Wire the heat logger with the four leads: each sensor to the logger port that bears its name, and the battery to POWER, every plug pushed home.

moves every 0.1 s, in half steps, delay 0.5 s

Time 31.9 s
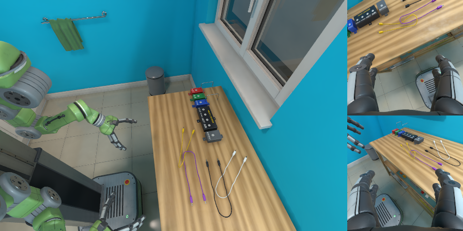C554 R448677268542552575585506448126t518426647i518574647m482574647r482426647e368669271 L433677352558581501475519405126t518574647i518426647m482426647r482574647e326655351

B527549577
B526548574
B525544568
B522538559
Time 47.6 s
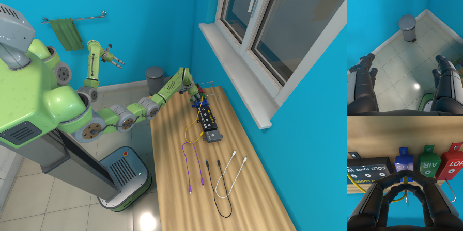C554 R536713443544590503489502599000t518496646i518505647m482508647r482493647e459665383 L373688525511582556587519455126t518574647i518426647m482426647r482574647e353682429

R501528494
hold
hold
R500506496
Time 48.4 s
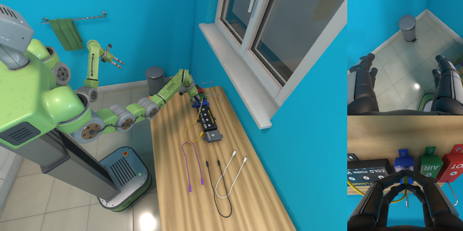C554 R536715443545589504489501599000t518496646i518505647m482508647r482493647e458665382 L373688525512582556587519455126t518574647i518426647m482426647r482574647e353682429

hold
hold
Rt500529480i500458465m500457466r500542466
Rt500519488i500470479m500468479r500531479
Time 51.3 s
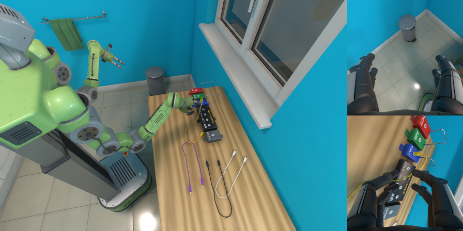C554 R524700411548575546560434544028t518478646i518522647m482522647r482478647e440693348 L373688525512582556587519455126t518574647i518426647m482426647r482574647e353682429

R520518412550532540500
R512528409550530544500
R508540412546528543500
R504554422540524541500
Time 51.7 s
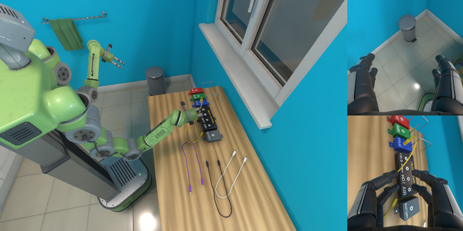C554 R528701396546565560581442500028t518478646i518522647m482522647r482478647e436696337 L373688525511582556587519455126t518574647i518426647m482426647r482574647e353682429

R502552446527516529500
R501538470514510516500
R501520488505504507500
hold
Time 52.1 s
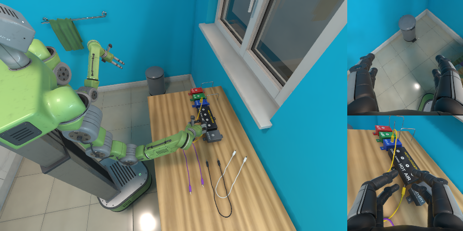C554 R532704381543556571590470469028t518478646i518522647m482522647r482478647e434697330 L373688525511582556587519455126t518574647i518426647m482426647r482574647e353682429

R498500500500500500500
hold
R498500502t500503500i500496500m500496500r500504500
R501508510500504500500t500504499i500493498m500492498r500507498
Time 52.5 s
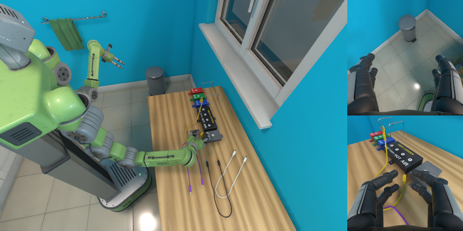C554 R533715369541550577588500453028t518478646i518522647m482522647r482478647e432698327 L373688525511582557587519455126t518574647i518426647m482426647r482574647e353682429

R504518521500510500500t500515495i500478491m500477491r500522491
R505526529500514500500t500502500i500497499m500496499r500503499
R504528533500516500500t500510497i500486495m500486495r500514495
R503532526500514500500t500494503i500510505m500511505r500490505
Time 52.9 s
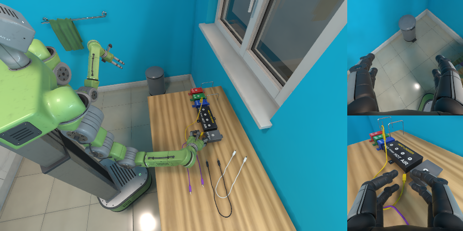C554 R533715369540550577588500453028t518478646i518522647m482522647r482478647e432698327 L373688525511582557587519455126t518574647i518426647m482426647r482574647e353682429

R502530518500510498500t500495502m500509503
R503522510
R502512504i500504501r500496501
hold
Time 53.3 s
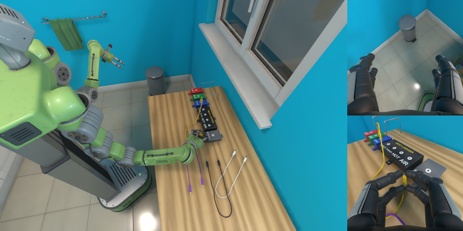C554 R535719373546550574585500447007t518487644i518509643m482509643r482491643e430699328 L373688525511582557587519455126t518574647i518426647m482426647r482574647e353682429

hold
Ri500499500r500501500
Rt500505500i500495500m500497501r500505500
hold
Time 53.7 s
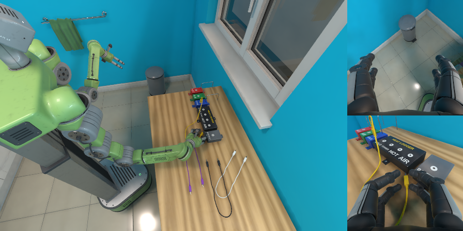C554 R535725377550550571582500442018t518483646i518517647m482516646r482483647e427700329 L373688525511582556587519455126t518574647i518426647m482426647r482574647e353682429

Rt500505500i500495500m500496500r500505500
Rt500505500i500494500m500495500r500506500
Rt500505500i500495500m500495500r500505500
Rt500505500i500494500m500495500r500506500
R500500498t500505500i500495500m500499500r500502499
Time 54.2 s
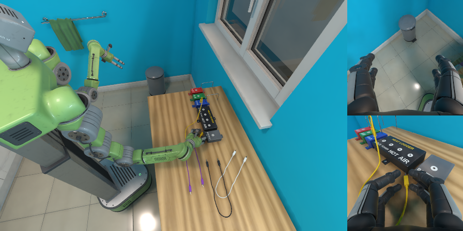C554 R535725377550549571582500442014t518485646i518515647m482515646r482485647e427700329 L373688525511582556587519455126t518574647i518426647m482426647r482574647e353682429

Rt500503499i500495498m500494498r500507497
Rt500512493i500481489m500479489r500522489
Rt500514491i500478486m500476487r500524487
Rt500526484i500464474m500461474r500538474
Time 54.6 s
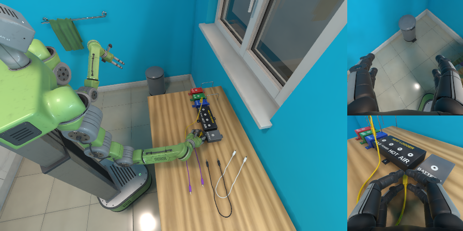C554 R535725377550550571582500442001t518491646i518509647m482511647r482490647e427700329 L373688525511582556587519455126t518574647i518426647m482426647r482574647e353682429

Rt500530480i500459467m500456466r500543466
hold
hold
Rm500457467
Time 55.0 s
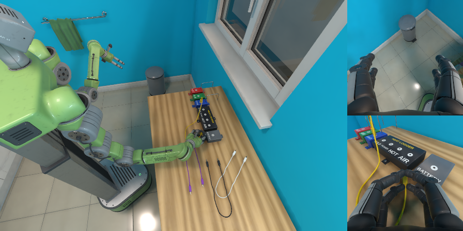C554 R536725377550550571582500442000t518494646i518505646m482509647r482493646e427700329 L373688525511582556587519455126t518574647i518426647m482426647r482574647e353682429

R500498500
R500496500
hold
R500480500
R502454500498500498500
R507432511483494486500
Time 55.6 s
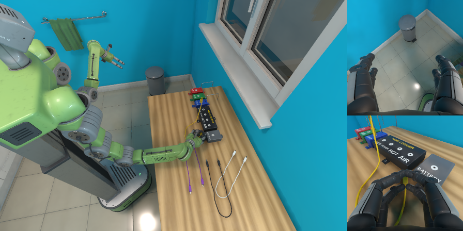C554 R535725377550550571582500442000t518496645i518505645m482508646r482493646e427700329 L373688525511582556587519455126t518574647i518426647m482426647r482574647e353682429

R513420528463486468500
R518424540448480456500
R513436546443478454500r500544466
R507452545440476457500
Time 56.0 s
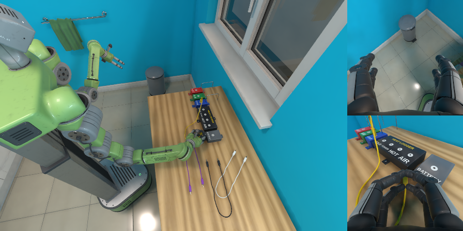C554 R535724377550550571582500442000t518496645i518505645m482508646r482493646e427700329 L373688525511582556587519455126t518574647i518426647m482426647r482574647e353682429

R497460542438474461500
R495468542437472465500
R497476544437470469500
R503484547434470475500
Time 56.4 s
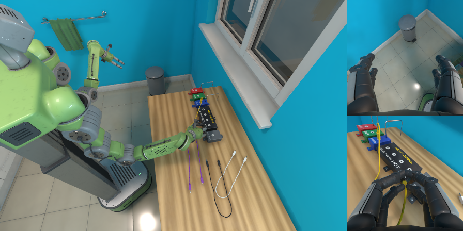C554 R537710382554555564584473453000t518496645i518505645m482508646r482492646e431698331 L373688525511582557587519455126t518574647i518426647m482426647r482574647e353682429

R509490549434468479500
R511494549433468485500
R511500549433466489500
R509502549434464493500
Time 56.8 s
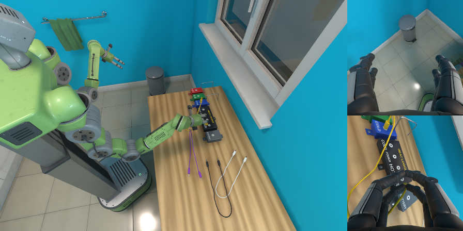C554 R538702391561563548576435489000t518496645i518505645m482508646r482493646e435696337 L373688525511582557587519455126t518574647i518426647m482426647r482574647e353682429

R508504551434464497500
R506506553434464501500
R506506557435462505500
R501512561437464509500
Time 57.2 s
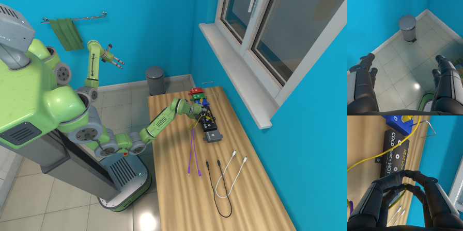C554 R540700401563572531561430538000t518496645i518505645m482508646r482493646e442692346 L373688525511582557587519455126t518574647i518426647m482426647r482574647e353682429

R497518564440466514500
R492520557457474511500
R489518547479486506500
R491512527494496501500
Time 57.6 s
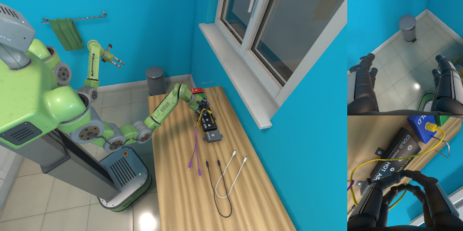C554 R542702411560579510543457580000t518496645i518505645m482507646r482493646e449684360 L373688525511582557587519455126t518574647i518426647m482426647r482574647e353682429

R495504510
R498500498502500500500
hold
R500498498
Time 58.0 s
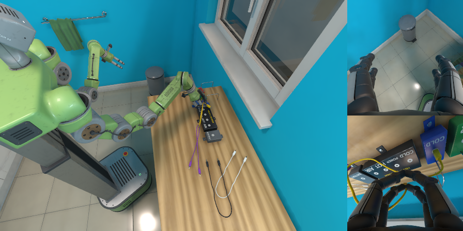C554 R541705423555583490523497597000t518496645i518505645m482507646r482493646e455672375 L373688526511582556587519455126t518574647i518426647m482426647r482574647e353682429

hold
R500484496504500500500
R499460492508502499500
R495444493526508497500
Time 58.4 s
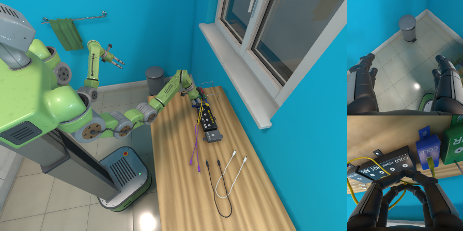C554 R540707427554583488521500598000t518496645i518505645m482508646r482493646e455670378 L373688525511582556587519455126t518574647i518426647m482426647r482574647e353682429

R486446496551518493500
R476460501567524495500e477550453
R467476508570526500500
R464490512572526508500
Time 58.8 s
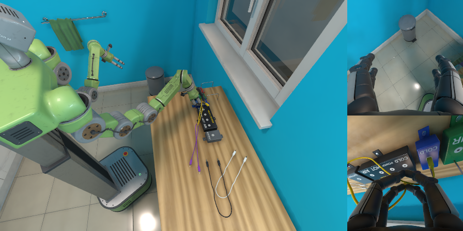C554 R540706427554584489521499598000t518496645i518505645m482508646r482493647e456670377 L373688526511582556587519455126t518574647i518426647m482426647r482574647e353682429

R464498514573524512500
R467504510570524520500
R469504511570524526500
R473504509567524531500
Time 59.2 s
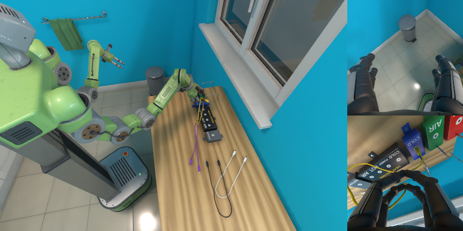C554 R537696428556582510531468590000t518496645i518505645m482508646r482493647e453676370 L373688525511582556587519455126t518574647i518426647m482426647r482574647e353682429

R475510507562522539500
R479514506560520545500
R481518506557518548500
R485526504552516554500
